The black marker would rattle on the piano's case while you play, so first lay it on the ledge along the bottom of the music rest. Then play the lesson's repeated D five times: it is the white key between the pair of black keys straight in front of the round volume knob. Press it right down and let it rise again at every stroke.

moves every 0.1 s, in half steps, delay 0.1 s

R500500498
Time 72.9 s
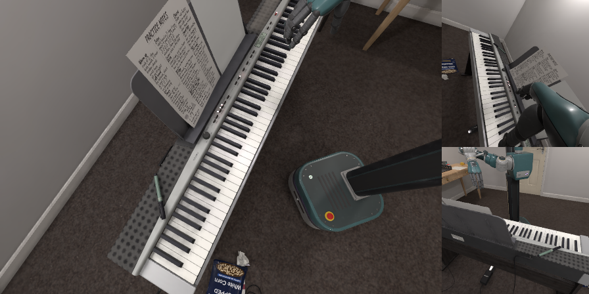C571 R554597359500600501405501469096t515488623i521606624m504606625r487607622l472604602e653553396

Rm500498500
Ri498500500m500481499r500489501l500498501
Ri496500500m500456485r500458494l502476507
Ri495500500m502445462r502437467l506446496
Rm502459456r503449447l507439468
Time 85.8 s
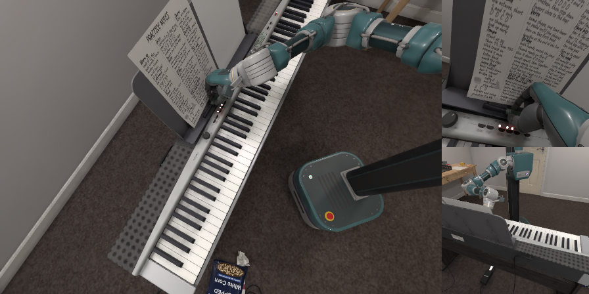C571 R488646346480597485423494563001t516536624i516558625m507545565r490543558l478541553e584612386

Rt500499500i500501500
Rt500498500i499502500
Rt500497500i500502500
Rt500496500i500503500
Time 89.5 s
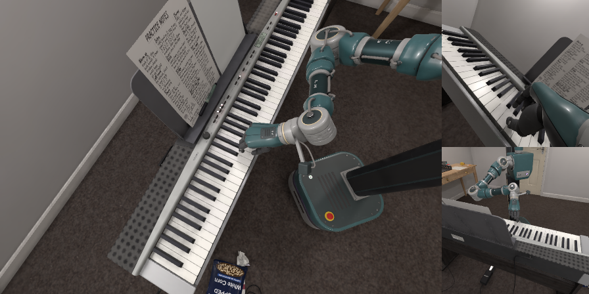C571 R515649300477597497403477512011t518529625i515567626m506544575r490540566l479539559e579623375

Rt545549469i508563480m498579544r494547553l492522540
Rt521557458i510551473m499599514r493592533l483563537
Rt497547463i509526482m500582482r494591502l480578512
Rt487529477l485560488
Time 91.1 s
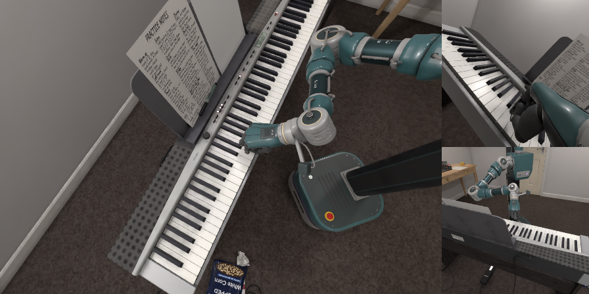C571 R515650300477597497403477512000t523545582i517548625m506543575r490540567l478538561e579623375

R504550500t498500499r500500499
R502542500502500500500
R502524500t499500500
R502496498
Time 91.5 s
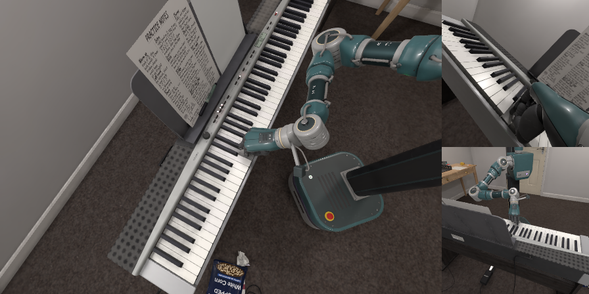C571 R515658300477597498403477512000t521545580i517547624m506543575r490540566l478539560e582625375

R502474498i500501500
R502464498
R502474500
R504502500
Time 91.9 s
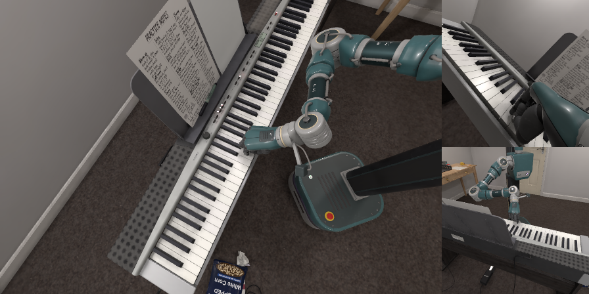C571 R516654300477597498403478512000t521545580i517548624m506543575r490540566l478539560e581625375

R502530500
R502538498
R502522498i499503501e504500504
R502496498
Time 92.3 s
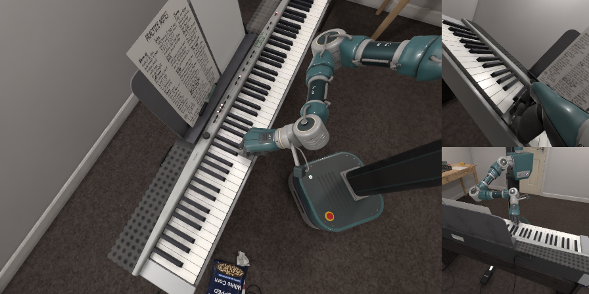C571 R515658300477597498403477512000t521545580i517547624m506543575r490540566l478539560e582626375

R502474500
R500464500
R502474500i500502501
R504504498i501496499
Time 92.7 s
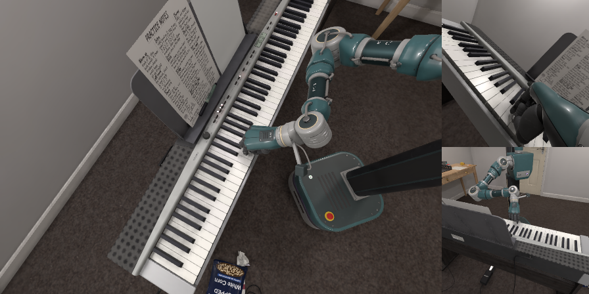C571 R515654300477597498403478512000t521545580i517551625m506543575r490540566l478539560e580624375

R502530498i501497499
R502536498i500497499
R502522500
R504496500i500498499
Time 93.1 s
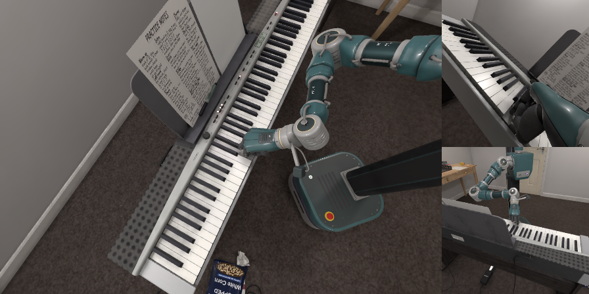C571 R515658300477597498403477512000t521545580i517547624m506543575r490540566l478539560e581626375

R504474500i500499500
R502464500i500498500
R502474500
R502502498i500501500
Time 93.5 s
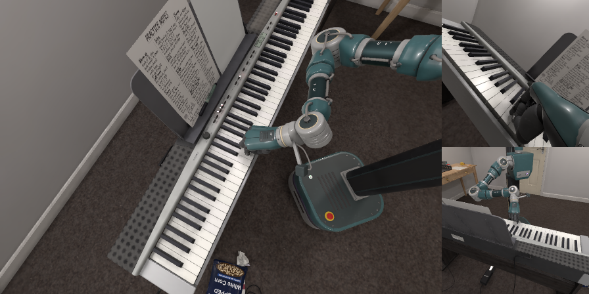C571 R516654300477597498403478512000t521544580i517547624m506543575r490540566l478539560e581625375

R502530498
R502538498
R502522500
R502494500e497492506
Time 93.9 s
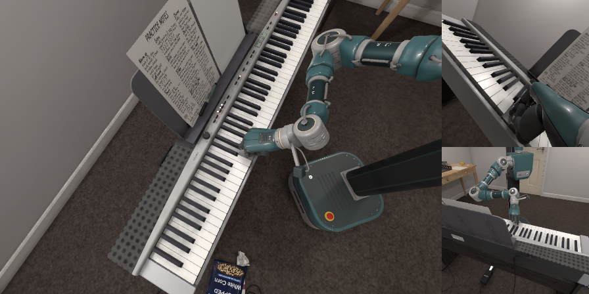C571 R515658300477597498403477512000t521544580i518545623m506543575r490540566l478539560e582626375

R502472500e490484505
R502464498
R502474498i499503501
R504504498i499502501
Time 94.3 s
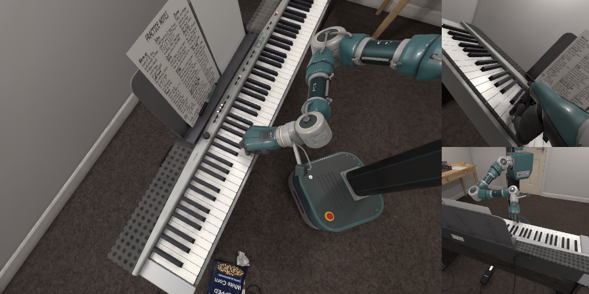C571 R516654300477597498403478512000t521544580i518545624m506543575r490540566l478539560e580624375

R502530500
R502538500
R502522500i500501500
R502494498
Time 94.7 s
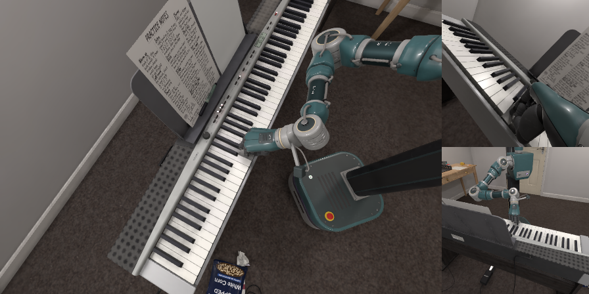C571 R515658300477597498403477512000t521544580i517546624m506543575r490540566l478539560e581625375

R502474498i500501500
R502456498i499503501
R502448500i499504501
R502460500i500500501
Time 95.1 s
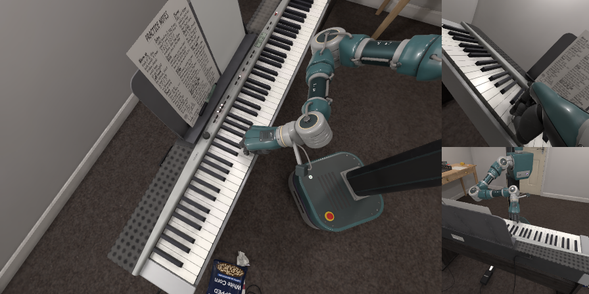C571 R516653300477597498403478512000t521544580i517549625m506543575r490540566l478539560e580624375

R502478500i501497499
Ri501496499
Ri500497499
hold
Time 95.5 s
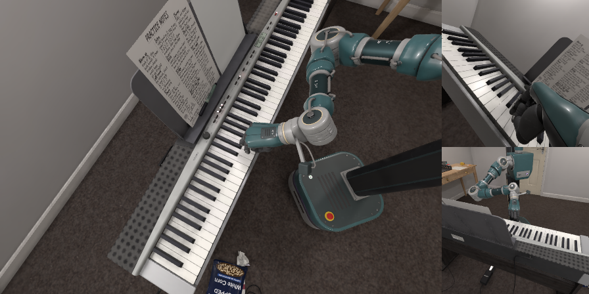C571 R516649300477597498403478512000t521544580i518547624m506543575r490540566l478539560e579623375

Ri500501500
Ri500500501
R502500498i500499500
R500500498i500499500
Ri500501500
hold
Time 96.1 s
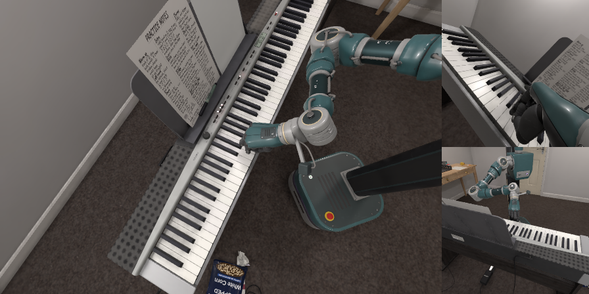C571 R515649300477597498403478512000t521544580i517546624m506543575r490540566l478539560e579623375

hold
R504474500
R508448497i500502501e484482501
R519424490e476480496
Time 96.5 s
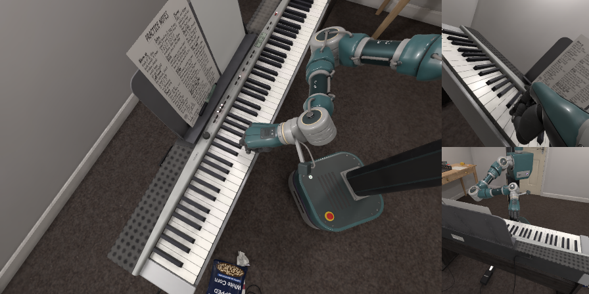C571 R515648300477597498403478512000t521544580i518546624m506543575r490540566l478539560e579623375

R534416481e468484483
R550412473i499501500
R556418471
R550436475
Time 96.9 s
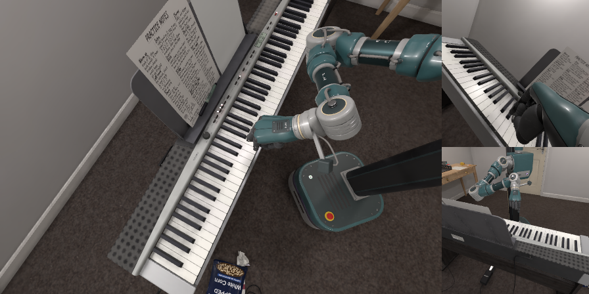C571 R521632297477597498403477512000t521544580i518547624m506543575r490540566l478539560e572620371

R538454480
R523474490
hold
hold
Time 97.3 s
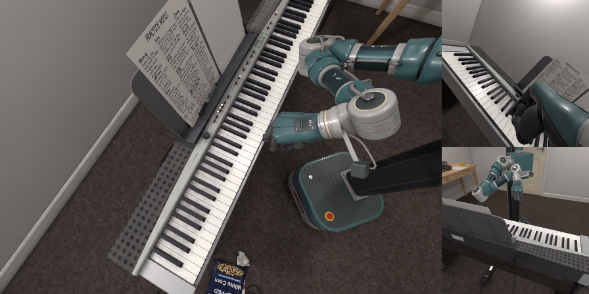C571 R529622294477597498403477513000t521544580i518546624m506543575r490540566l478539560e566619364

hold
Rt500500502i499505501
Rt499499515i498519504m500501511r500499505l500500501
Rt497483537i498538505m499510531r499501524l501498514
Rt495455541i502550501m498538546r497527550l499510538
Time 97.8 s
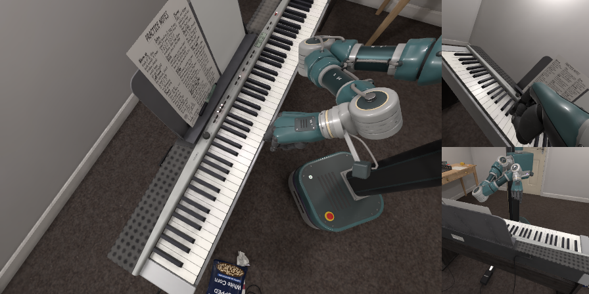C571 R529622294477597498403478512000t521544584i517550625m506543577r490540567l478539560e566619364

Rt496449526i502541497m498559537r497554550l495543546
Rt497460507i502524496m499552518r498563529l493565527
Ri503513496m500528503r500538506l496550506
Rt500493499i503508498m500510500r501518498l499526493
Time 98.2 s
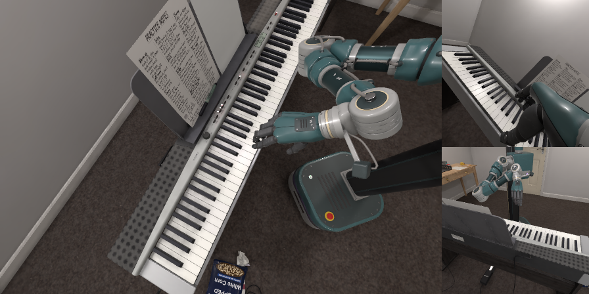C571 R529622294477597498403478512087t515495624i518598626m504597626r487587624l474577610e566620364

Rm500503500r500507498l500510495
Rr500505499
hold
Rl500501499
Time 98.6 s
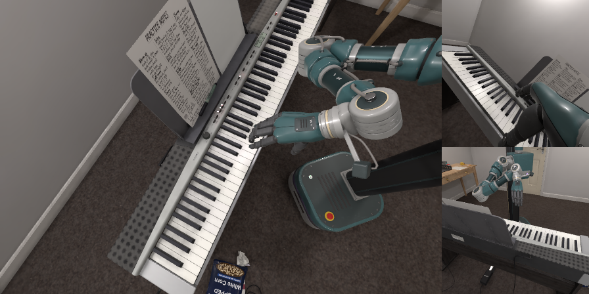C571 R529622294477597498403478512096t516488623i521605625m504606626r488606621l472604602e566619364

hold
hold
Rl500500501
Rl500501500
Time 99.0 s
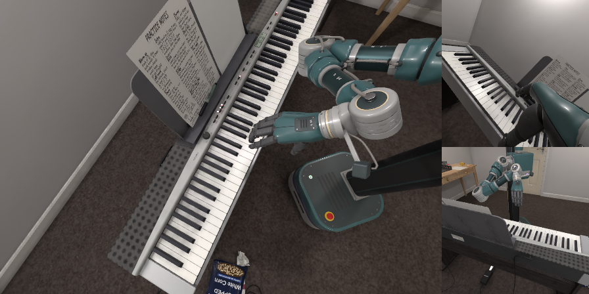C571 R529622294477597498403478512096t516488623i521605624m504606626r488606621l472604602e566619364

hold
hold
hold
hold
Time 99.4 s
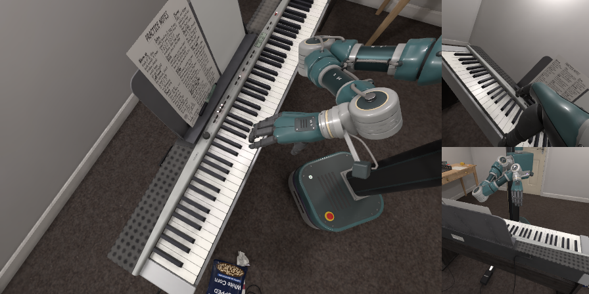C571 R529622294477597498403478512096t516488623i521605624m504606626r488606621l472605602e566619364

hold
hold
hold
hold
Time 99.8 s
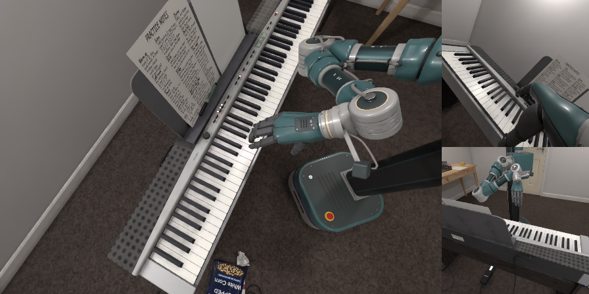C571 R529622294477597498403478512096t516488623i521605624m504606626r488606621l472605602e566620364

done
